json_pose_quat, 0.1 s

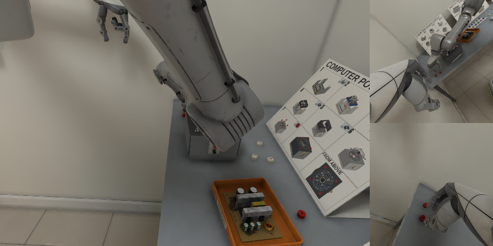R 636 41 54, 4 2 -100, 88 47 5, 28, tips 15 29 134, 26 72 135, 6 73 135, -11 44 71. L 497 256 272, 0 0 -100, -56 83 0, 31, tips 13 -18 134, 16 -84 136, 7 -47 80, -11 -43 71. Base. Camera -1 -447 438, 69 52 -50, 63 -77 7
{"right": {"position": [0.636, 0.041, 0.054], "rotation": [0.012, 0.513, 0.858, 0.020], "gripper": 0.028, "thumb": [0.015, 0.029, 0.134], "index": [0.026, 0.072, 0.135], "middle": [0.006, 0.073, 0.135], "ring": [-0.011, 0.044, 0.071]}, "left": {"position": [0.497, 0.256, 0.272], "rotation": [0.001, 0.293, -0.956, 0.001], "gripper": 0.031, "thumb": [0.013, -0.018, 0.134], "index": [0.016, -0.084, 0.136], "middle": [0.007, -0.047, 0.080], "ring": [-0.011, -0.043, 0.071]}, "base": [0.000, 0.000, 0.000]}

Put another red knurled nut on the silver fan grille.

{"right": {"position": [0.635, 0.041, 0.037]}, "left": {"rotation": [0.000, 0.293, -0.956, 0.001], "ring": [-0.011, -0.044, 0.072]}}
